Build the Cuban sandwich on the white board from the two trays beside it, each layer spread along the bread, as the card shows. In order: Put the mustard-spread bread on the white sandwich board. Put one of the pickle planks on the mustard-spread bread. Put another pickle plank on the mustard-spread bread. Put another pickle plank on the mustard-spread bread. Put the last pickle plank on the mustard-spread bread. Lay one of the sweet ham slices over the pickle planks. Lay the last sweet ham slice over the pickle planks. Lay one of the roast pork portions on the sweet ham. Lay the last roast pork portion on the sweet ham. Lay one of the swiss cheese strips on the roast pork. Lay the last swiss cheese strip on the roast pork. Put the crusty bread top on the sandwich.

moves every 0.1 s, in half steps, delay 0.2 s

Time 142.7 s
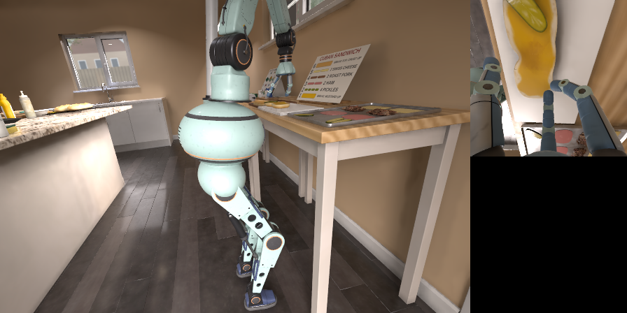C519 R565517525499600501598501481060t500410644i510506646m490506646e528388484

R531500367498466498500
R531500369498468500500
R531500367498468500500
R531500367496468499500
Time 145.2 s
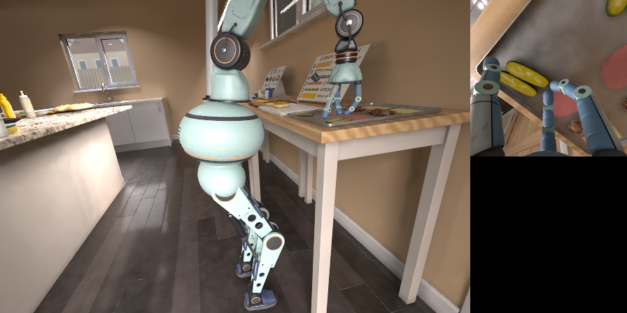C519 R586532432499600499585501553060t500410644i510506646m490506646e546395452

hold
R500504500i501501502m500502502
Ri502502503
Rt500500499m500503503
Rt500506502i503503503m499504503
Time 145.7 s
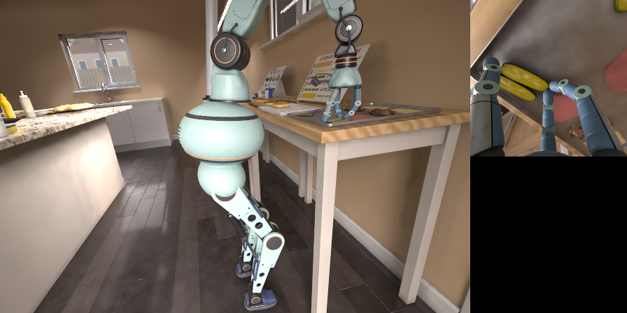C519 R586533433499600499585501553058t500410644i509505646m490505646e547395451

Rt500511504i504504502m498505502
Rt500514505i504505502m497506501
Rt500513504i505505501m495506501
Rt500512503i505505501m495505500
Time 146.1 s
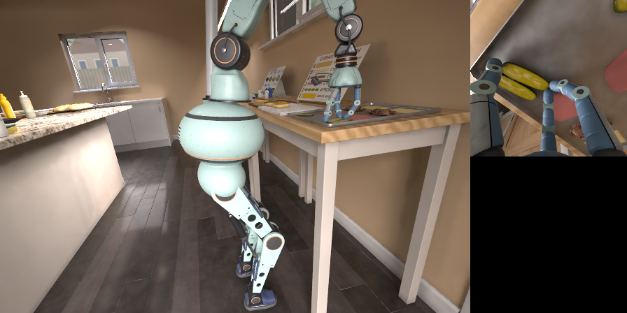C519 R586532432499600499585501553052t500420647i510506647m491506647e547395452

Rt500511502i505504501m494502500
Rt500510501i505502501m494500501
hold
hold
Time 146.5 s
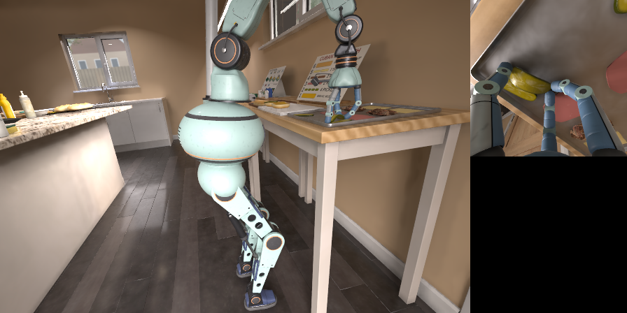C519 R586533432499600499585502553050t500430650i511508646m488509646e547396452

Rt500510500i498497501m503496501
Rt500512500i495495500m504494500
Rt500513500i496494500m504494500
Rt500514499i496495500m504494500
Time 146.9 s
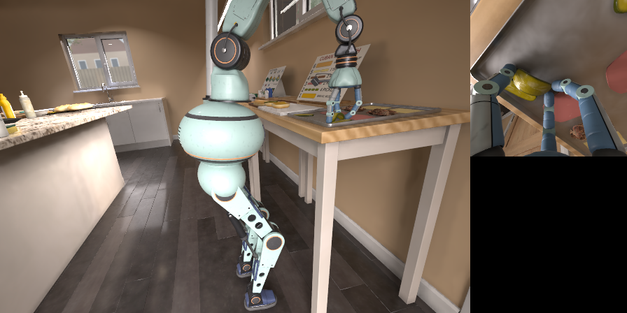C519 R586533433499600499585501553041t500440650i510506647m489506647e547395452

Rt500515498m503497500
Rt500515498i501500501m501500501
hold
Rt500501498i504506500m496507500
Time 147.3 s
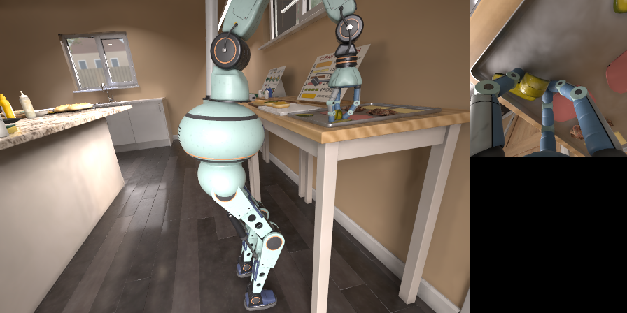C519 R586533433499600499585502553026t500452648i507502646m493501646e547396452

Rt500498499i503508500m497509500
Ri502509500m498510500
Rt500498500i505509501m495509501
Ri507505502m493506502
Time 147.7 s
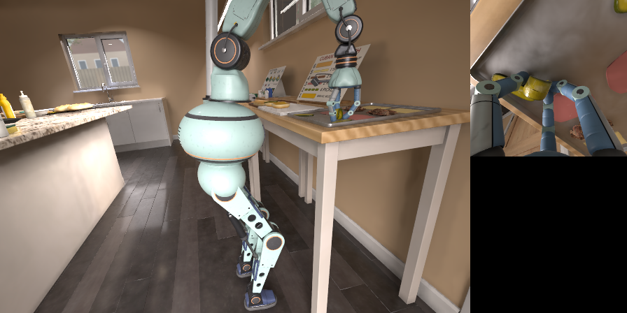C519 R586533432499600499585501553029t500456646i508508645m492508645e547396451

Ri508500504m492501504
R500500500t500501500i500492501m500492501
R500492500502500498500i499488500m501488500
R500480502i500487500m500487500
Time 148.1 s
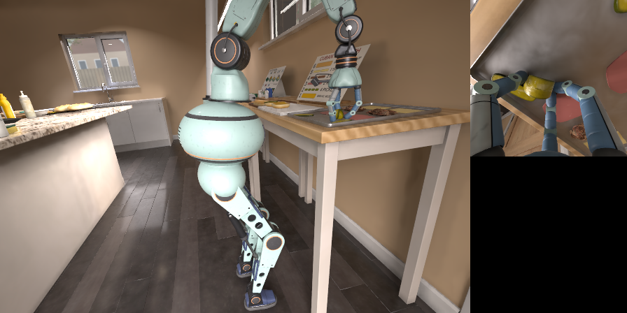C519 R586533433499600499585501553034t500454646i511509647m489509647e547395452

R499456504i499496500m501497500
R495436517500504500500i499503500m501504500
R490430545500512500500i499506500m501506500
R483438574500520500500m500505500
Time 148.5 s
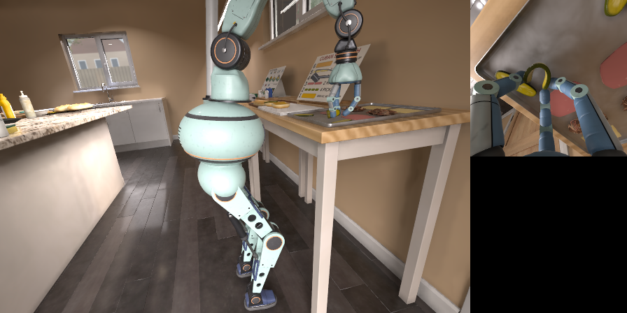C519 R586526433500600500585500553029t500455646i511500647m489500647e540391455

R477466599500526500500
R474492613502528500500i500501500
R474500615502530502500
R473500617502532502500
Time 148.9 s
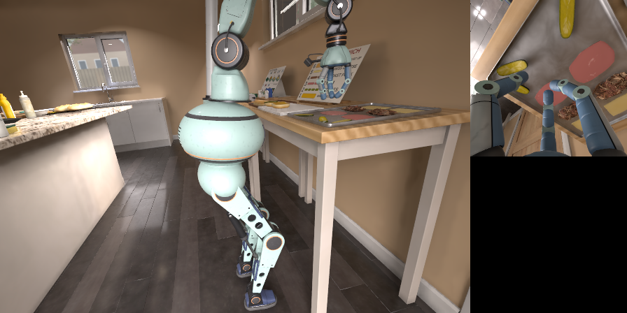C519 R582516451501600499592500538029t500455646i510505647m490506646e528385464

R473502619502530500500
R471502619502530500500
R473500617502532500500
R473500621504532501500
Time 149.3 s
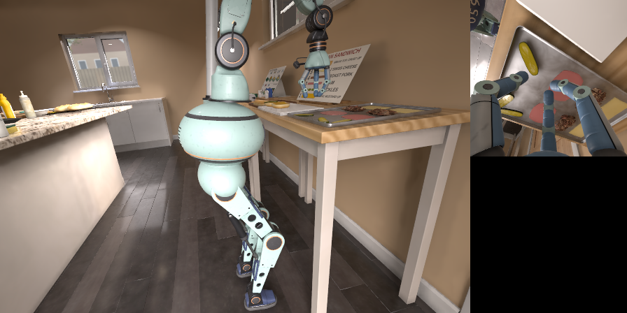C519 R575516479500600499599500513030t500455646i510506647m490506646e524384469

R473502621504530501500
R473502619502530500500
R471502619502532500500
R471502619504532501500
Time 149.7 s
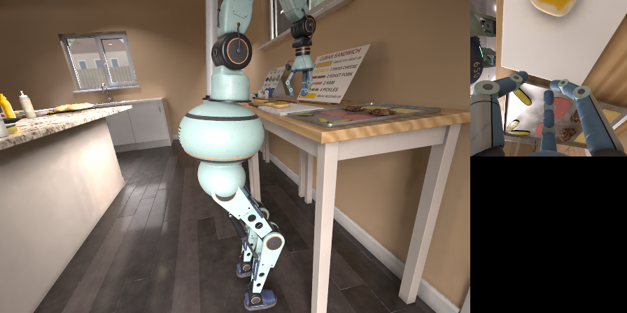C519 R569515505500600499599500490030t500455646i510506647m490506646e525385476

R473502621504530501500
R473502621502530500500
R473504617502530502500
R476512605504528503500
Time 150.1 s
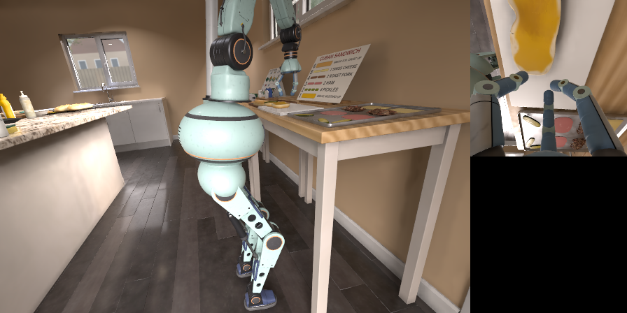C519 R563515531501600499594499467030t500455646i510506647m490506646e527388487

R483532576505518507500
R490548545507508509500
R499546520
R499534506
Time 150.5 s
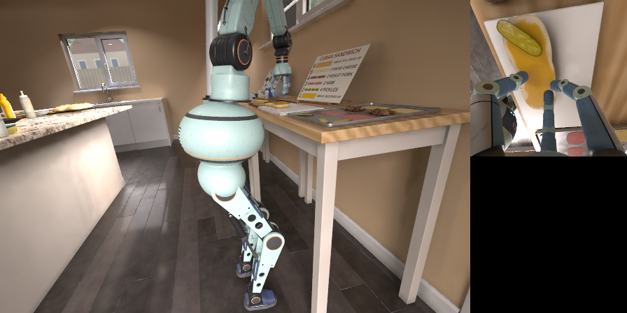C519 R559521548496600501589504454030t500455646i510506647m490506646e532394498

R500516500
R500504500
hold
hold
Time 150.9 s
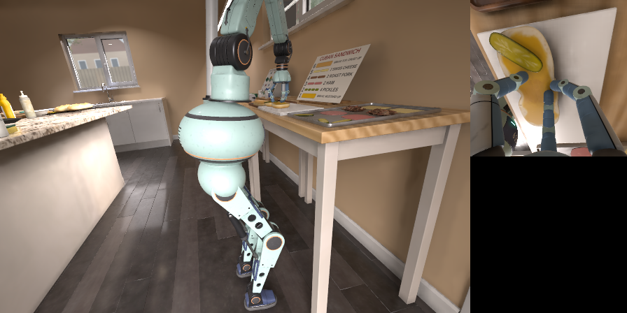C519 R559525549496600502589505454030t500455646i510506647m490506646e534396501

Rt500484500
Rt500491501
Rt500492501
Rt500496501
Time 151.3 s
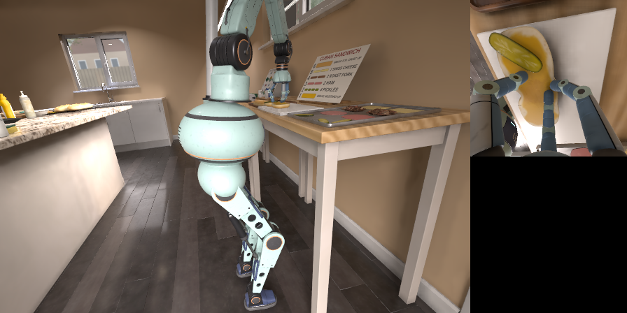C519 R559525549496600502589505454035t500447647i510506647m490506646e534396501

Rt500495501
Rt500495501
Rt500495501
Rt500494500
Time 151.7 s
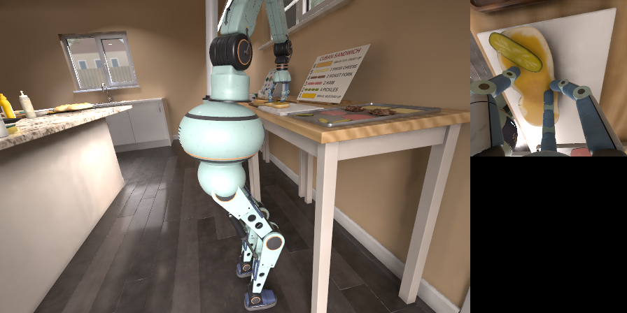C519 R559525549496600502589505454041t500438649i510506647m490506646e534396501

Rt500494500
Rt500494500
Rt500494500
Rt500494500
Rt500494499
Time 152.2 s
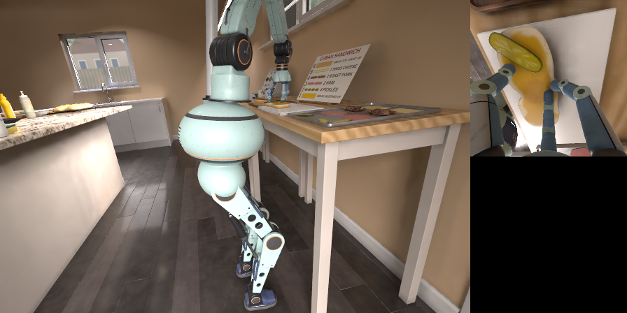C519 R559525549496600502589505454046t500431649i510506647m490506646e534396501

Rt500493499
R500498500498500498500t500493499
R500498500497500495500t500494499
R498494500497500495500t500493498
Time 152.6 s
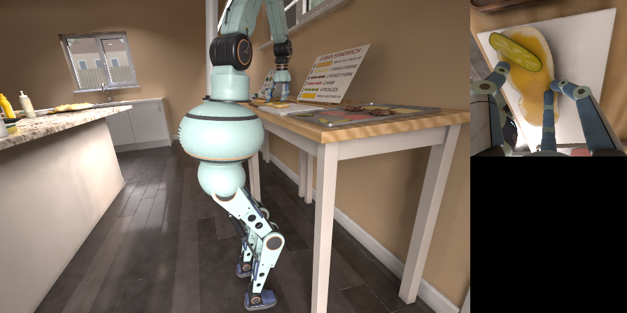C519 R559525549496600502589504454052t500421648i510506647m490506646e533396501

R498476500499500496500t500492497
R501460494499498496500
R509462461498492498500
R519472426500484500500
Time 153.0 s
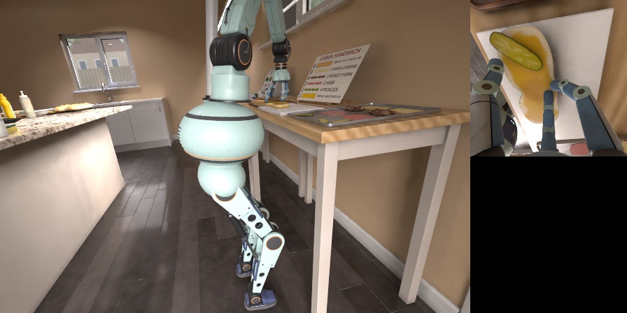C519 R559522549500600501589501454058t500413645i510506647m490506646e530393498

R526486395500476500500
R530496377500472500500
R531500371498472500500
R533500372498472500500
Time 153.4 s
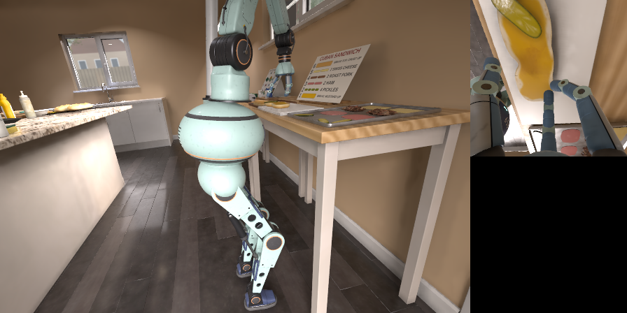C519 R563517531500600501594500467059t500411644i510506647m490506646e528388485

R531500371498470500500
R531500371498470500500
R531500369498472500500
R531500369498472500500
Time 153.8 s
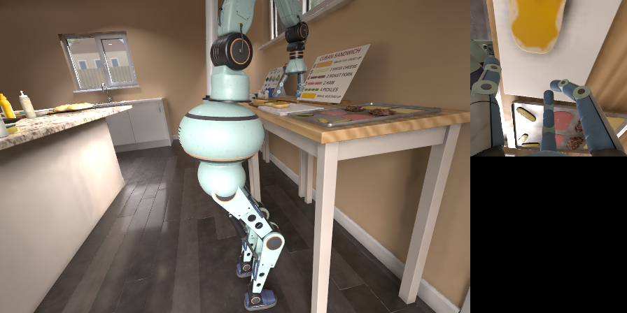C519 R571517499500600501600500491059t500411644i510506647m490506646e525385474

R533500368496470499500
R533500370496470499500
R533502372498472500500
R533502368498470498500
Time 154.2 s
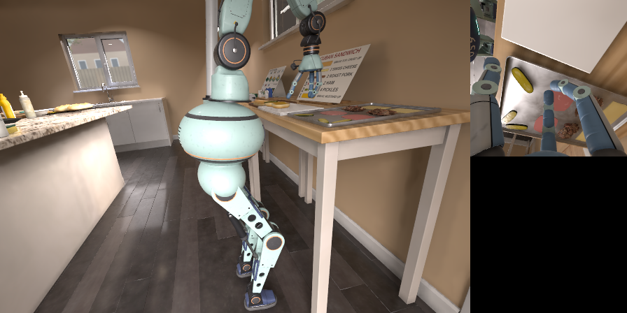C519 R577517471499600501599500513059t500411644i510506647m490506646e526385467

R531502367496470499500
R531504369496472499500
R529518379496476499500
R526534395498482500500
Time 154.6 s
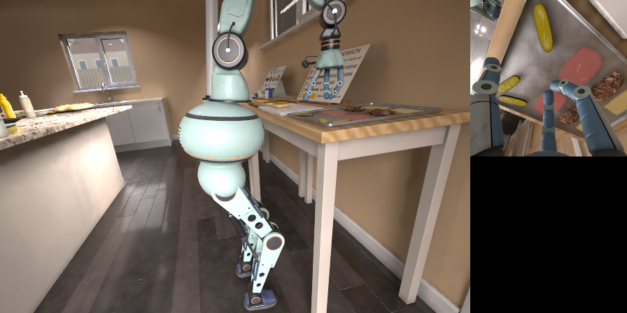C519 R584517443500600501594500534059t500411644i510506647m490506646e533387459

R520542422498488500500
R513538447498492500500
R506522475
hold
